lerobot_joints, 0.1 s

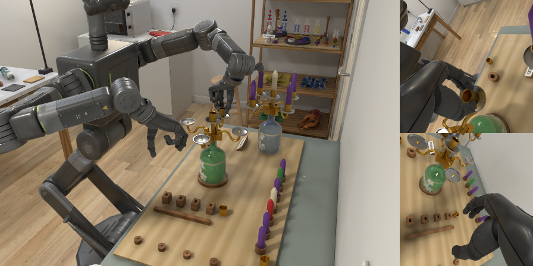R joints 116 79 -100 117 108 -64 -13, 400 -283 1053, 0 -1 -100, 64 77 -1, 64, tips 15 7 125, 24 86 126, 6 86 126, -10 41 66, -21 39 60. L joints 111 10 -110 67 127 -115 -162, 455 92 1028, -1 -6 -100, 82 -58 2, 19, tips 15 -28 125, 24 -61 125, 7 -63 125, -10 -43 56, -22 -42 51. Torso joints 286. Base. Camera 805 -1046 1571, -32 82 -48, 93 36 -2
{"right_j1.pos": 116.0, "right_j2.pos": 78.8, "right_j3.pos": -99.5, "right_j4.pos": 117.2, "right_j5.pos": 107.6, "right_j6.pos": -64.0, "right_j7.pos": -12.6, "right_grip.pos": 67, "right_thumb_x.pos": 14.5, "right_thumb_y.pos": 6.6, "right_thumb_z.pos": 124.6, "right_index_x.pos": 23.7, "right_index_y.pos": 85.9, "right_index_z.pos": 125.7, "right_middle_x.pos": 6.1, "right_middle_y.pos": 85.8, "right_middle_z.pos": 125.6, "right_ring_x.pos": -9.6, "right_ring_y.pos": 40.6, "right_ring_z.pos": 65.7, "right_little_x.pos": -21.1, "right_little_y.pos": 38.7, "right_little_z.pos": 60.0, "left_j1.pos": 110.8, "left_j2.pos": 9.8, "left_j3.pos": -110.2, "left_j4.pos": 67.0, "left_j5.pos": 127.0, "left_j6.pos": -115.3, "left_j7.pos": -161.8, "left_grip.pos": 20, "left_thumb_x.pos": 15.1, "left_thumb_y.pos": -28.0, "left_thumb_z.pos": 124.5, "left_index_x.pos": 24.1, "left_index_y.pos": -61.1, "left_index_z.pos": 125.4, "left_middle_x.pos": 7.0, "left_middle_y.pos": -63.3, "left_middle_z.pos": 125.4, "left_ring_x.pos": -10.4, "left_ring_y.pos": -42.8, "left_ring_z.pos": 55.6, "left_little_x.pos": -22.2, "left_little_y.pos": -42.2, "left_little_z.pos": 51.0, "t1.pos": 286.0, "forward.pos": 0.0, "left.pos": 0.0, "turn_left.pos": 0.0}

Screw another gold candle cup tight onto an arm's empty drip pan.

{"right_j1.pos": 116.0, "right_j2.pos": 78.8, "right_j3.pos": -99.5, "right_j4.pos": 117.2, "right_j5.pos": 107.6, "right_j6.pos": -64.0, "right_j7.pos": -12.6, "right_grip.pos": 67, "right_thumb_x.pos": 14.7, "right_thumb_y.pos": 6.9, "right_thumb_z.pos": 124.6, "right_index_x.pos": 23.7, "right_index_y.pos": 86.0, "right_index_z.pos": 125.7, "right_middle_x.pos": 6.1, "right_middle_y.pos": 86.0, "right_middle_z.pos": 125.7, "right_ring_x.pos": -9.7, "right_ring_y.pos": 40.6, "right_ring_z.pos": 65.2, "right_little_x.pos": -20.8, "right_little_y.pos": 38.6, "right_little_z.pos": 60.0, "left_j1.pos": 110.7, "left_j2.pos": 9.7, "left_j3.pos": -110.3, "left_j4.pos": 66.9, "left_j5.pos": 127.1, "left_j6.pos": -115.4, "left_j7.pos": -161.4, "left_grip.pos": 4, "left_thumb_x.pos": 17.1, "left_thumb_y.pos": -45.3, "left_thumb_z.pos": 119.4, "left_index_x.pos": 22.1, "left_index_y.pos": -50.4, "left_index_z.pos": 121.7, "left_middle_x.pos": 6.3, "left_middle_y.pos": -54.2, "left_middle_z.pos": 121.8, "left_ring_x.pos": -10.5, "left_ring_y.pos": -43.0, "left_ring_z.pos": 55.2, "left_little_x.pos": -21.5, "left_little_y.pos": -41.3, "left_little_z.pos": 50.6, "t1.pos": 286.0, "forward.pos": 0.0, "left.pos": 0.0, "turn_left.pos": 0.0}
